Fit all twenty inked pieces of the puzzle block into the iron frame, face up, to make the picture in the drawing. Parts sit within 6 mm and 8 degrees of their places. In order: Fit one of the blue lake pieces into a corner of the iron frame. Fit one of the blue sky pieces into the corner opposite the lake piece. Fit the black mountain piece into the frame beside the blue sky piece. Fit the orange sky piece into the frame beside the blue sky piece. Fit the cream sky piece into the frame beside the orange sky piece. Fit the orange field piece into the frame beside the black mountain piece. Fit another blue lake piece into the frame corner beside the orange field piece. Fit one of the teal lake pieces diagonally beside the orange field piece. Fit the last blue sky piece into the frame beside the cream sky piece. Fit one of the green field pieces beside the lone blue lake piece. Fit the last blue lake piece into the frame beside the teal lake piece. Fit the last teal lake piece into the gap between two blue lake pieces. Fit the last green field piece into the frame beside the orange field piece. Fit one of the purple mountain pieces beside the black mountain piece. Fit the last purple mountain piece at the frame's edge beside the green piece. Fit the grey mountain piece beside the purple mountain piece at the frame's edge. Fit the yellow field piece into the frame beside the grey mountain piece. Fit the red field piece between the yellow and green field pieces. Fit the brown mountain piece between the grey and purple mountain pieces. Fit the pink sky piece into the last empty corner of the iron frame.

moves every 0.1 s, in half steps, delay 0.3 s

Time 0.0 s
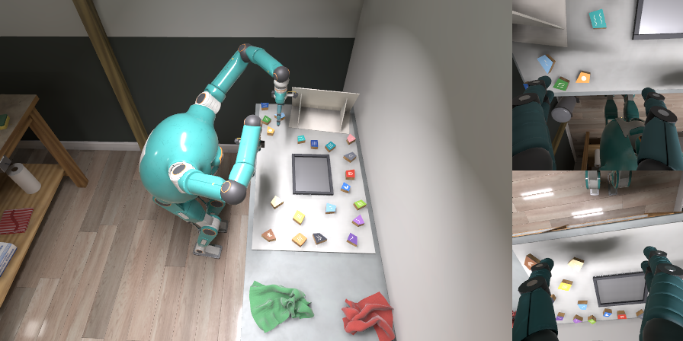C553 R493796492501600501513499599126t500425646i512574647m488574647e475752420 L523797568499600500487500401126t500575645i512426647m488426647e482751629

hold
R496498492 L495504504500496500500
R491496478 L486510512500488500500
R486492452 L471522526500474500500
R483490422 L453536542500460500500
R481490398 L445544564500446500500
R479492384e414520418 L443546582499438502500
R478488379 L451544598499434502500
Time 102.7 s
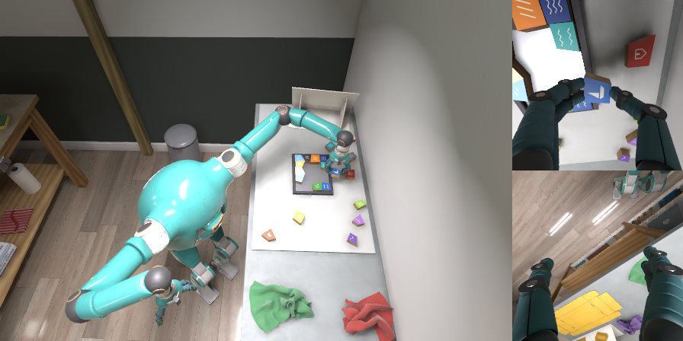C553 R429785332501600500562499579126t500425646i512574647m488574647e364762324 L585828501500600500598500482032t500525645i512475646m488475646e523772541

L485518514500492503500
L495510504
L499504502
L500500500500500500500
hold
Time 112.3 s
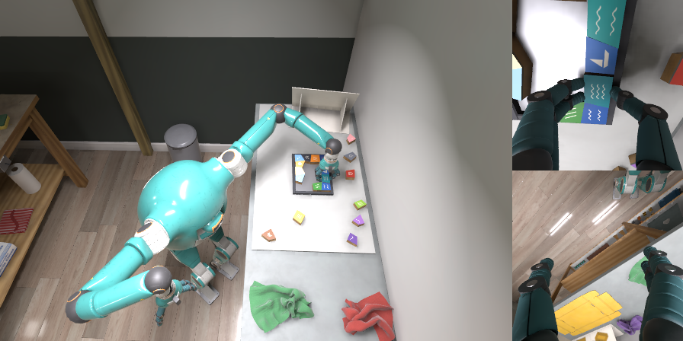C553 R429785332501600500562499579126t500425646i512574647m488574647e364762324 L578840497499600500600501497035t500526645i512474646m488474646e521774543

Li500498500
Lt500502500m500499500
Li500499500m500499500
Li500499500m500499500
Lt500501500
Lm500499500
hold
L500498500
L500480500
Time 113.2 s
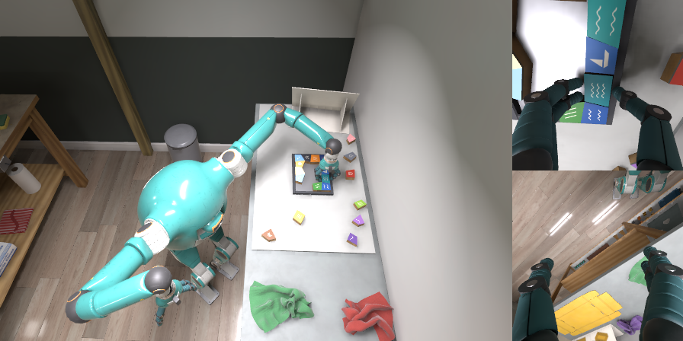C553 R429785332501600500562499579126t500425646i512574647m488574647e364762324 L578840497499600500600501497043t500531645i512470646m488470646e521774543

L502460497500498500500
L512458487500486500500
L526466475501470498500
L539476464501448498500
L546484459501432498500
L548490456501426498500
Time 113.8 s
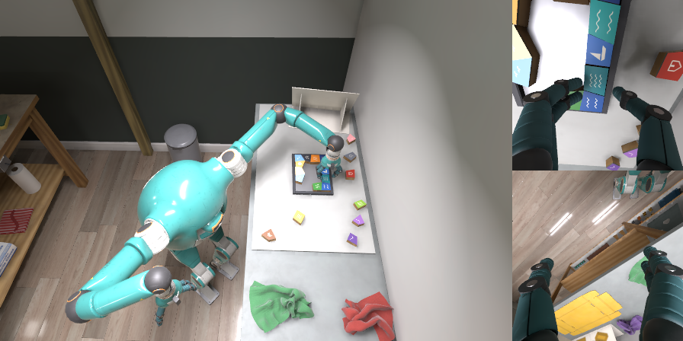C553 R429785332501600500562499578126t500425646i512574647m488574647e364762324 L581831494499600500600501508044t500531645i512470646m488470646e523772540

L548494456501426498500e539482444
L547498458500426500500
L548498456498424499500
L546502455500424500500
L545502456500426500500
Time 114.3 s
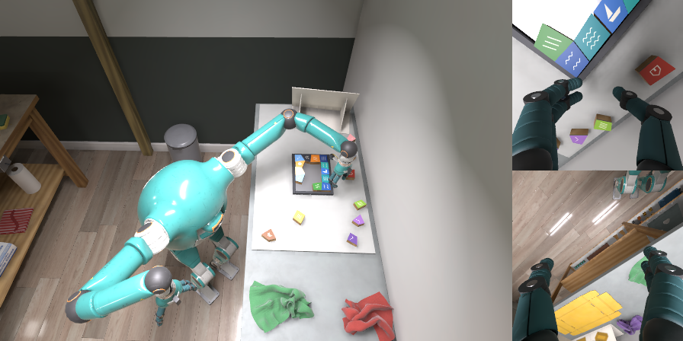C553 R429785332501600500562499579126t500425646i512574647m488574647e364762324 L595829481499600501567500574044t500531645i512470646m488470646e534768526

L545504456498426499500
L545506456500426497500e527498430
L545510456501426498500
L543514460500430500500
L534520468498440499500
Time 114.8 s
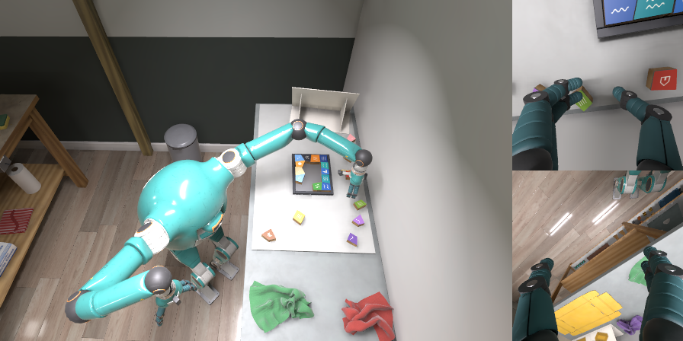C553 R429785332501600500562499579126t500425646i512574647m488574647e364762324 L608830468499600501503499600044t500531645i512470646m488470646e543768507

L525520476500454497500
L516514485500470500500
L510508490500482500500
L504504495500490500500
hold
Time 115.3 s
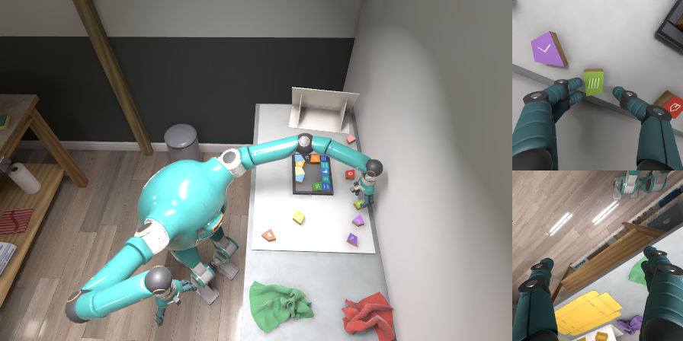C553 R429785332501600500562499579126t500425646i512574647m488574647e364762324 L614834461499600500461499592044t500531645i512470646m488470646e547772492

L500500500
hold
hold
L500512500
L500524500498500499500
L500530503
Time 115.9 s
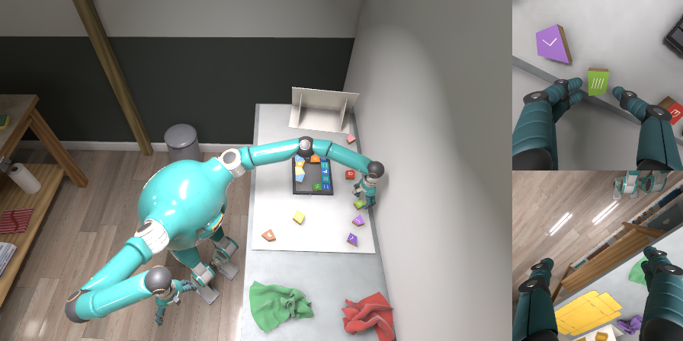C553 R429785332501600500562499579126t500425646i512574647m488574647e364762324 L615835461499600500457499590044t500531645i512470646m488470646e547773490

L499528502t500497500i500504500m500504500
L500520500t500489500i500511500m500511500
L500514500t500496500i500503500m500503500
Li500502500m500501500
Lt500499500i500501500m500501500
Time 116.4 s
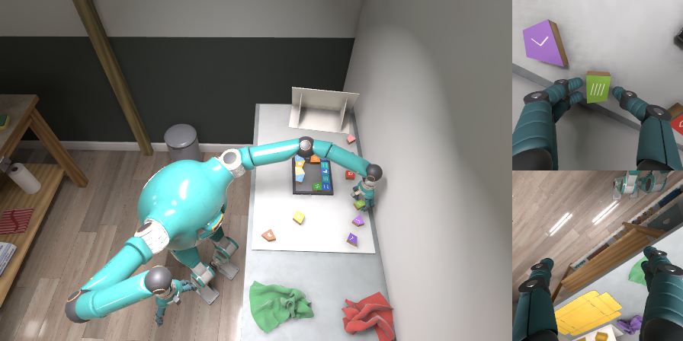C553 R429785332501600500562499579126t500425646i512574647m488574647e364762324 L615841461499600500457500590037t500528645i512473646m488473646e548775492

Lt500491498i500507499m500507499
Lt500483495i500513497m500513497
Lt500481493i500515495m500515495
hold
Lt500481493i500515495m500515495
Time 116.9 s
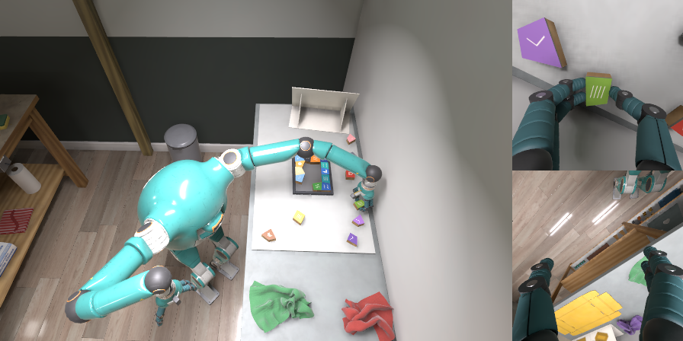C553 R429785332501600500562499578126t500425646i512574647m488574647e364762324 L615842461499600500457500590029t500523645i512477646m488477646e548776492

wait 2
L500484500
L499468502500502500500
L493460510501516498500
L486460519501534498500
L478462529500554500500
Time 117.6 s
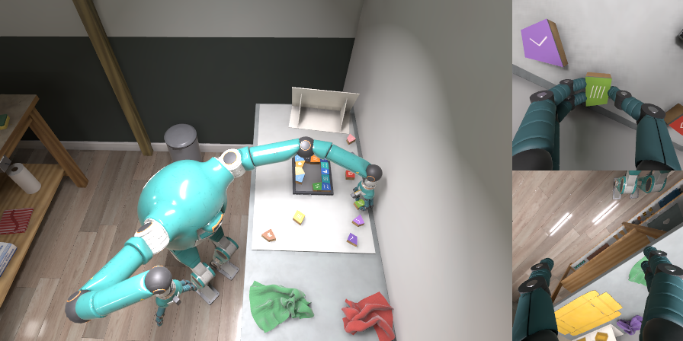C553 R429785332501600500562499578126t500425646i512574647m488574647e364762324 L615838461499600500459500591028t500523645i512478646m488478646e547774492

L471468536500570500500
L467476540500576500500
L468482543500578500500
L468488543500578500500e474490558
L466492542500578500500e474492555
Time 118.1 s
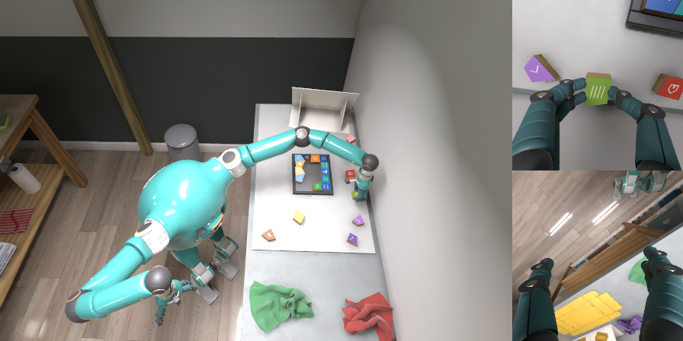C553 R429785332501600500562499579126t500425646i512574647m488574647e364762324 L609829469500600500509500600028t500523645i512478646m488478646e543769506

L465496544502580501500
L466496545502578501500
L466498542502578501500
L466500542500578500500
L466500542500578500500
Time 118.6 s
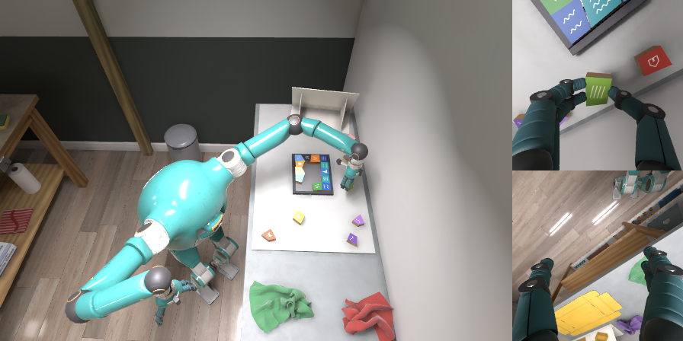C553 R429785332501600500562499579126t500425646i512574647m488574647e364762324 L599827483500600500579500562028t500523645i512478646m488478646e536768521

L466500542502576501500
L464500541502578501500
L464500541502580501500
L463502542502578501500
L463502542500578500500
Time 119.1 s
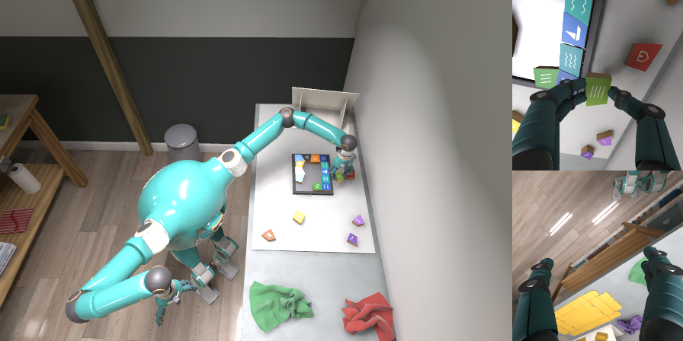C553 R429785332501600500562499579126t500425646i512574647m488574647e364762324 L590827493500600500600500500028t500523645i512478646m488478646e528770534

L463504542500578500500
L462504541502580501500e462520537
L463506540502578501500
L463510540499578502500
L463514542500576503500
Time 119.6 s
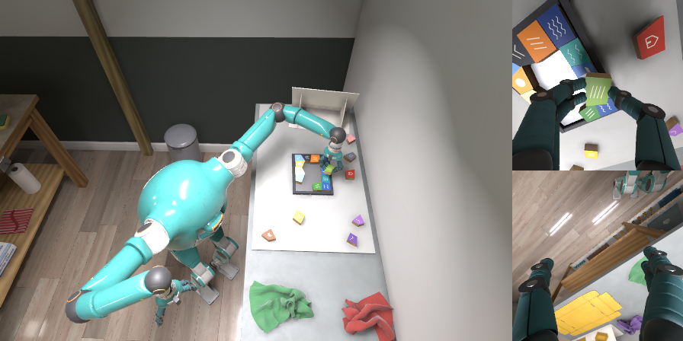C553 R429785332501600500562499579126t500425646i512574647m488574647e364762324 L580828505500600501574500432028t500523645i512478646m488478646e518774545

L466516539502574501500e461522528
L472516531500564500500
L478514526500552500500
L486510519500534500500
L492506511500520500500
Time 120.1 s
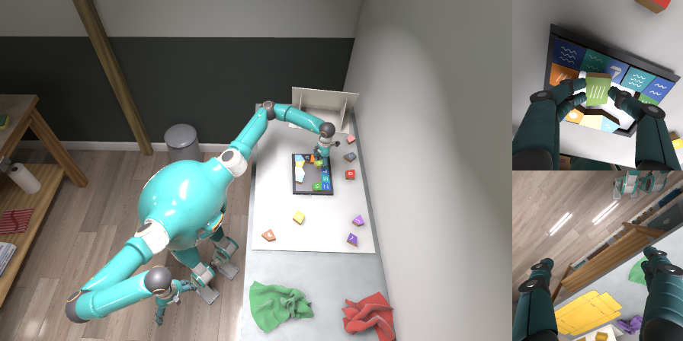C553 R429785332501600500562499579126t500425646i512574647m488574647e364762324 L571831515500600500514500401028t500523645i512478646m488478646e508779554

L495504504500510500500
hold
hold
hold
hold
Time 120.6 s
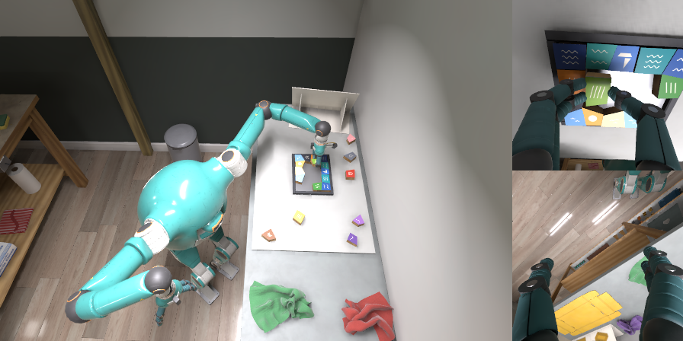C553 R429785332501600500562499579126t500425646i512574647m488574647e364762324 L569833518500600500496500400028t500523645i512478646m488478646e504780555

L500508500
L500518500503500500500
L501520496518500499500
L500518490533500500500
L499514484538500499500
L501510486538500499500
L503506492528500499500
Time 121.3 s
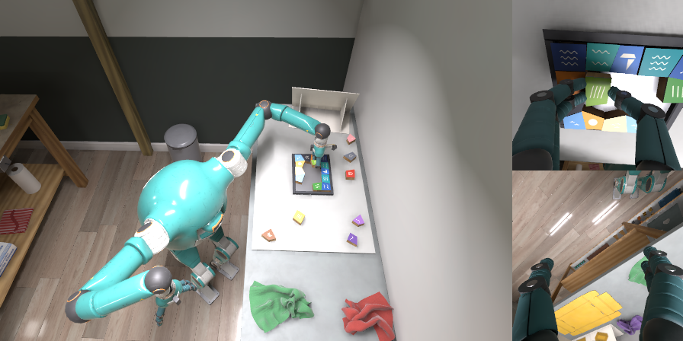C553 R429785332501600500562499578126t500425646i512574647m488574647e364762324 L569837517500599513496513401028t500523645i512478646m488478646e508778553

L504504501516502499500
L502502504
L502502501t500486495i500512497m500511497
Lt500495499i500504499m500504499
Lt500501500i500499500m500499500
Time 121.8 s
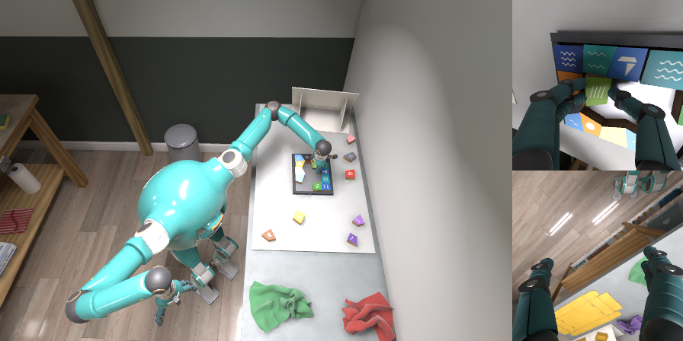C553 R429785332501600500562499579126t500425646i512574647m488574647e364762324 L569839517502594534495534406028t500523645i512478646m488478646e515774548

Lt500502500i500498500m500498500
Lt500503500i500497500m500497500
Li500497500m500497500
Lm500498500
Lt500502500
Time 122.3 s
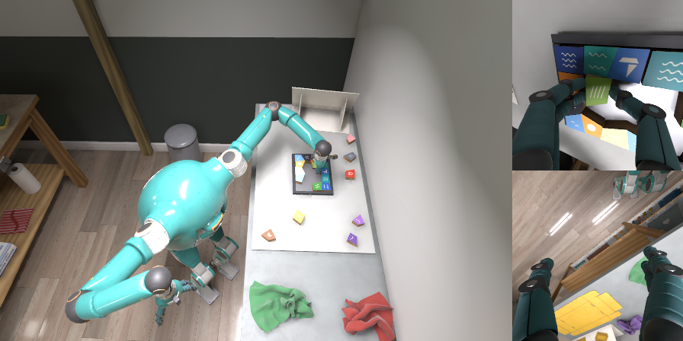C553 R429785332501600500562499579126t500425646i512574647m488574647e364762324 L569839517502594534495534406033t500525645i512475647m488475646e515774548

Li500499500m500499500
L501498506t500502500m500499500
L500498510
L499500512
L500500510m500499500
hold
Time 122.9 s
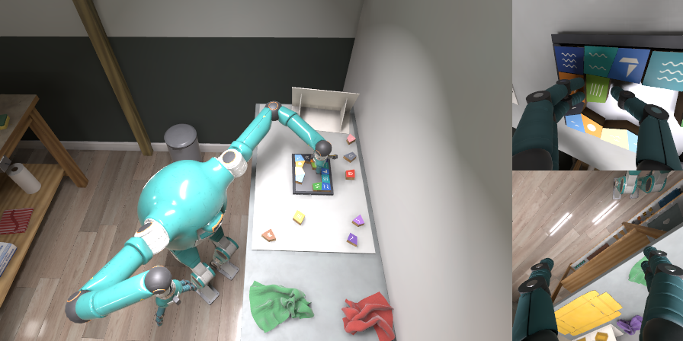C553 R429785332501600500562499579126t500425646i512574647m488574647e364762324 L570839517502594534495534406038t500528645i512473647m488473646e514774548

L500498503
L500494500
L501490496
L499492494
hold
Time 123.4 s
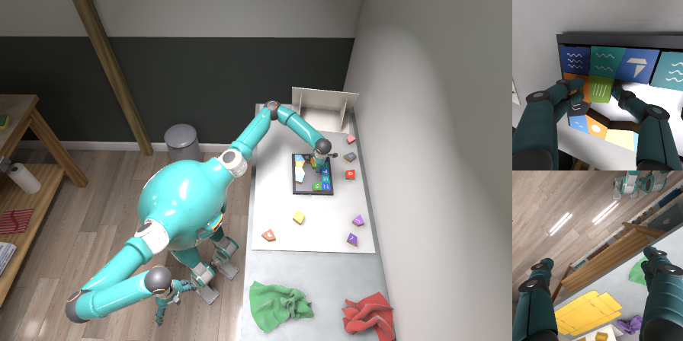C553 R429785332501600500562499579126t500425646i512574647m488574647e364762324 L570838519502594534495534406039t500529645i512473647m488472646e514775549

L500500500
hold
L500496500
L500478500e498506503
L502462494498498499500e502508501
L516466469490494500500
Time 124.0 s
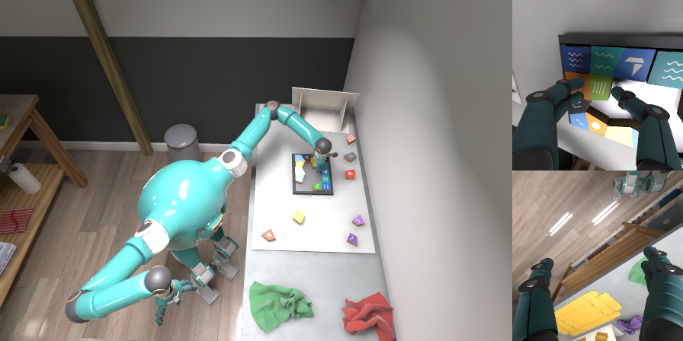C553 R429785332501600500562499579126t500425646i512574647m488574647e364762324 L570837518502594534495534406039t500529645i512473647m488472646e514774549

L534478438482488501500t500504500i500495500m500496500
L549486412477482500500t500505500i500494500m500495500
L556490395477478500500t500505500
L557494390477476498500
L558496389478476496500
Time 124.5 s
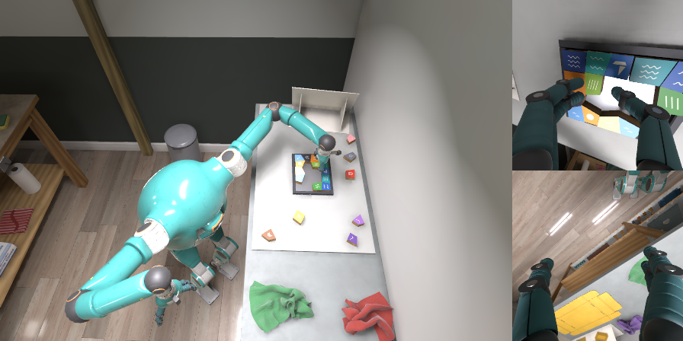C553 R429785332501600500562499579126t500425646i512574647m488574647e364762324 L574830509500597525501525403043t500530645i512471647m488471646e521773543

L557498390479474494500
L557500388479474494500
L556502389488476496500e547488410
L557504390497476498500e547486390
L557508388498476499500
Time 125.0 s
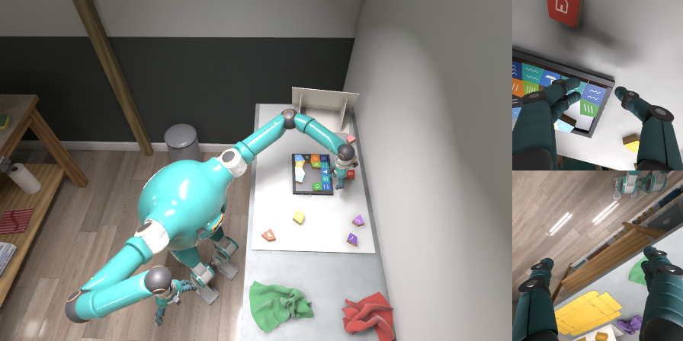C553 R429785332501600500562499579126t500425646i512574647m488574647e364762324 L590829478498600504525505403050t500534645i512467647m488467646e536769523

L553516392498476499500
L546520409500480497500
L538520429500482497500
L526516452498488499500
L516512472500494500500
